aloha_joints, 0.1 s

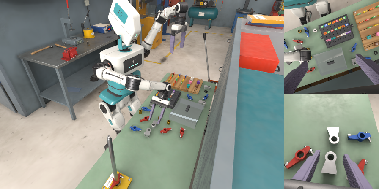R joints 95 3 -116 85 -93 99 163, 450 -123 61, 7 -58 -81, -99 -12 0, 62. L joints 161 18 -135 70 -27 107 -147, 403 178 500, 0 0 -100, 0 100 0, 128. Torso joints 312. Base. Camera 944 -861 917, -52 63 -58, 77 64 0
[2.806, 0.317, -2.353, 1.214, -0.479, 1.867, -2.563, 1.00, 1.658, 0.049, -2.021, 1.479, -1.618, 1.735, 2.852, 0.48, 0.312, 0.000, 0.000, 0.000]

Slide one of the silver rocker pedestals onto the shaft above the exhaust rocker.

[2.806, 0.317, -2.353, 1.214, -0.479, 1.867, -2.563, 1.00, 1.616, 0.059, -2.055, 1.470, -1.657, 1.696, 2.854, 0.48, 0.312, 0.000, 0.000, 0.000]
